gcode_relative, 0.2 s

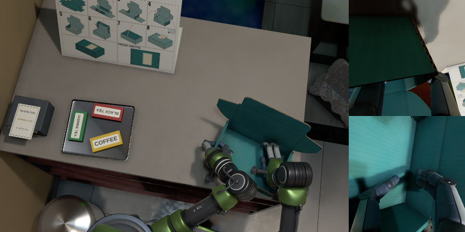R 499 -62 34, 61 33 -72, 72 13 68, 34, tips 0 -25 145, 12 26 146, -12 26 147. L 472 97 33, 55 13 -82, 12 96 24, 4, tips 0 12 143, 12 -11 144, -12 -8 144. Base. Camera 134 137 1365, 28 9 -96, 33 -94 0

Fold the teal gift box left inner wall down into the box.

T1 G91 G1 X-0.3 Y0.1 Z0.2 A0.0 B0.0 C0.0 S73.3
T2 G91 G1 X-0.1 Y-0.7 Z-3.9 A-2.7 B0.2 C0.1 S0.0
T2 M100 (thumb) 0.0 0.4 1.1
T2 M100 (index) 0.0 -1.8 1.2
